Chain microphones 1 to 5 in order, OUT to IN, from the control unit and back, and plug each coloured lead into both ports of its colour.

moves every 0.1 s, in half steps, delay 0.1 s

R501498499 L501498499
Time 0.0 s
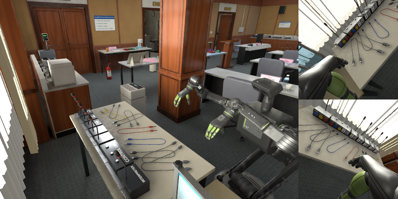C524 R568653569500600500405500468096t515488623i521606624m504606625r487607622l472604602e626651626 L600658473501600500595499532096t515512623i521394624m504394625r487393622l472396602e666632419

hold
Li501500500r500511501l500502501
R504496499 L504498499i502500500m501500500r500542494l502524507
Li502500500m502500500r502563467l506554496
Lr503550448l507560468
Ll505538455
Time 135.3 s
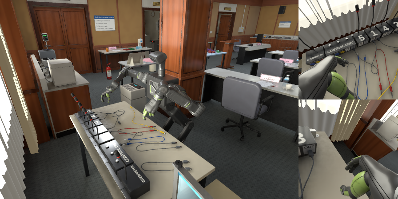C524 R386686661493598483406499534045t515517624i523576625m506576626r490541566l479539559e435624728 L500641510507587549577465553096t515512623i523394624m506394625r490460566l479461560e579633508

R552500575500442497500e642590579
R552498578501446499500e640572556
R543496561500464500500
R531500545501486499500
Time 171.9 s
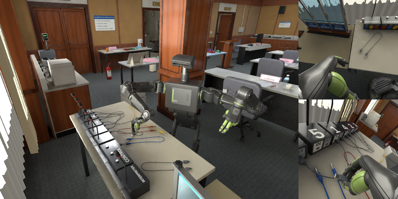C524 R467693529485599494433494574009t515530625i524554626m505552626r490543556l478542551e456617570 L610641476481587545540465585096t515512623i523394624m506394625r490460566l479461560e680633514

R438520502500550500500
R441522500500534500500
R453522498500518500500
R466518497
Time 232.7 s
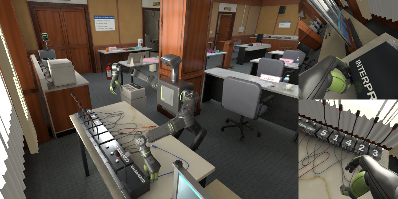C524 R429640614548587488423535447044t515517624i524576625m507577625r490541566l479539560e462618693 L498700425498600498435500576004t515463624i525444626m507445625r490457556l478458551e552630472

L501494501t500517501i499483500m500481500r500502508l500501505
L508476506t500522501i500481500m501479500r500502507l501502507e509482497
L518456516500502500500t500521501i499483500e528468492
L525444543500512500500t500508500i499494500m500494500r500501503e551458486
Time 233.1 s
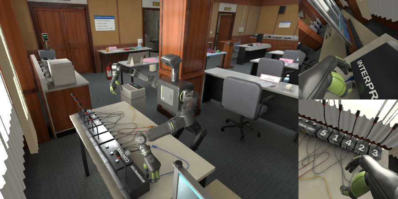C524 R429640614548587488423535447044t515517624i524576625m507577625r490541566l479539560e462618693 L498696426498600498435500576038t515479625i525426626m506426625r490459564l479461558e553629472

L531444571500524500500m500499500l500500501
L526460595500536500500t500499500m500501500
L521486609501544499500
L512498615501546499500
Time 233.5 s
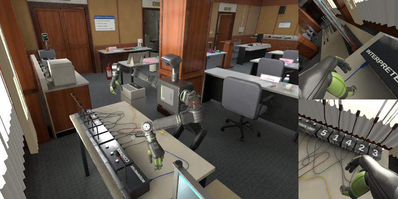C524 R429640614548587488423535447044t515517624i524576625m507577625r490541566l479539560e462618693 L504687442497600498453501588045t515483624i524423626m506423625r490460566l479461559e567620469

L508500619503546500500
L508500619501546501500
L508500616501548501500
L506500617501548499500
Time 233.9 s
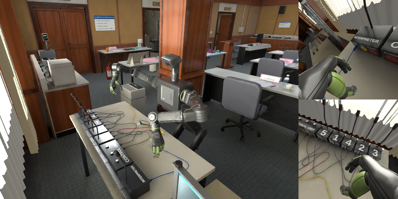C524 R429640614548587488423535447044t515517624i524576625m507577625r490541566l479539560e462618693 L505687468497600499486501599045t515483624i524423626m506423625r490460566l479461560e574619469

L506502617501546499500
L506512615503546500500e470496504
L506524603503544500500
L507534586500534500500
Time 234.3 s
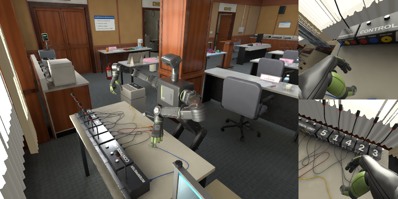C524 R429640614548587488423535447044t515517624i524576625m507577625r490541566l479539560e462618693 L506689493497600500521500598045t515483624i524423626m506423625r490460566l479461560e570619469

L505540565500522500500
L505536542501512501500
L504528524
L503514511
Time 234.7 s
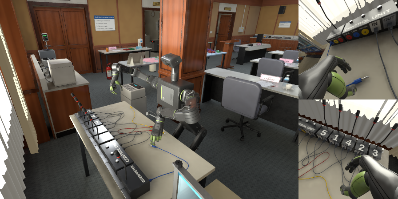C524 R429640614548587488423535447044t515517624i524576625m507577625r490541566l479539560e462618693 L507697506497600501535500594045t515483624i524423626m506423625r490460566l479461560e561623470

hold
hold
hold
L506514497501498499500t500495500i500506500m500505500
L507530493
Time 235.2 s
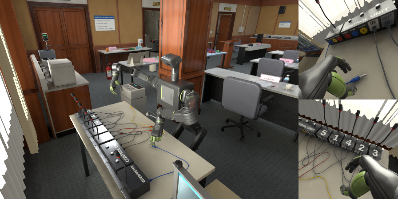C524 R429640614548587488423535447044t515517624i524576625m507577625r490541566l479539560e462618693 L507699507497600501535500594044t515483624i524424626m506424625r490460566l479461560e559624471

L507534493t500495500i500507500m500505500
L504530496t500496500i500507500m500505500
L504522499501498501500t500496500i500507500m500505500
L503514500t500496500i500507500m500505500
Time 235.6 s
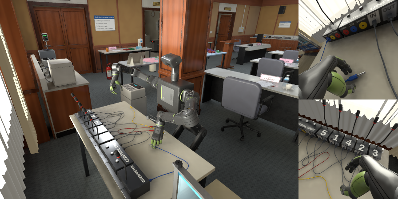C524 R429640614548587488423535447044t515517624i524576625m507577625r490541566l479539560e462618693 L508707506497600502534499594028t515476625i524434626m506432625r490460566l479461560e559629470

Lt500495500i500507500m500505500
Lt500495500i500507500m500505500
Lt500495500i500507499m500505500
Lt500495500i500508499m500505500
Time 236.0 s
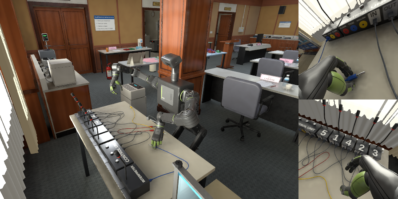C524 R429640614548587488423535447044t515517624i524576625m507577625r490541566l479539560e462618693 L508707505497600502533499594017t515471625i524441626m506437625r490460566l479461560e559630470

Lt500495500i500507500m500505500
Lt500499500i500501500m500505500
Lm500505500
Lm500505500
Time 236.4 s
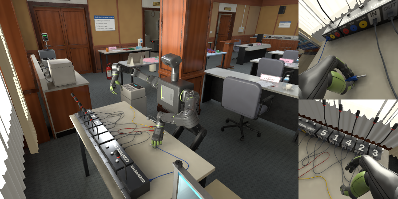C524 R429640614548587488423535447044t515517624i524576625m507577625r490541566l479539560e462618693 L508707506497600502533499594011t515470625i524445626m506443625r490460566l479461560e559630470

Lt500490498i499507499m500501499r500500499
Lt501483495i498510497m500503497r500500497l500500498
Lt501478493i497512496m500506496l501500497
Lt502480493r500500497
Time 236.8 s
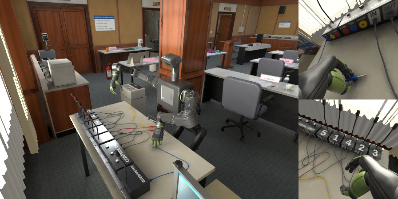C524 R429640614548587488423535447044t515517624i524576625m507577625r490541566l479539560e462618693 L508707506497600502533499594008t514468625i524446626m506444625r491460564l479461558e559630470

Lt502483494i497510496l501500498
Lt501492498i499505498m499503499l500499500
L506500500t500501500i500499500m500499500r500500501l499500501
L506496500t500503500i500497500m500497500
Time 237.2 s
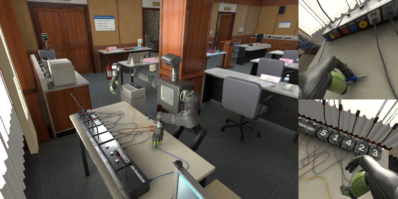C524 R429640614548587488423535447044t515517624i524576625m507577625r490541566l479539560e462618693 L508707506497600502533499594008t514468625i524446626m506444625r491460562l479461556e559630470

L503494500t500504500i500495500m500495500
L501486499t501512500i500482499m500487500r500500502l500500501
L501476499t501514500i500479499m500483500l501500502
L503464500t501509499i499484499
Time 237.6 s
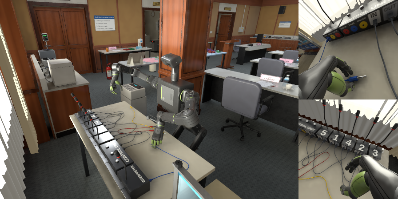C524 R429640614548587488423535447044t515517624i524576625m507577625r490541566l479539560e462618693 L508705506497600502533499594028t515477625i524434626m506434625r491460564l478461558e559629470

L501456501t500503500i499494500r499500501
L501458501
L503466500e503472503
L503480500e500480503
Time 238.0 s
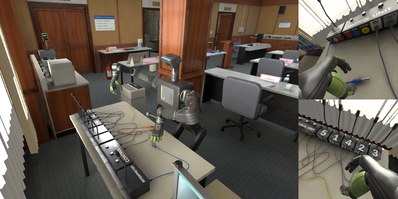C524 R429640614548587488423535447044t515517624i524576625m507577625r490541566l479539560e462618693 L508697506497600502533499594044t515483625i523424626m507424625r490460565l479461559e561624470

Le500494500
hold
hold
hold
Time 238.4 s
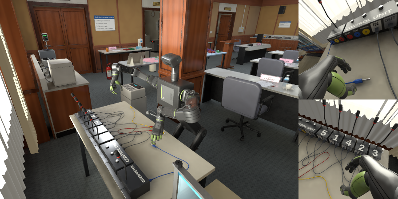C524 R429640614548587488423535447044t515517624i524576625m507577625r490541566l479539560e462618693 L508695506497600502533499594044t515483625i523424626m507424625r490460565l479461559e561622470

hold
L508510500
L511520500499502501500
L508516500
hold
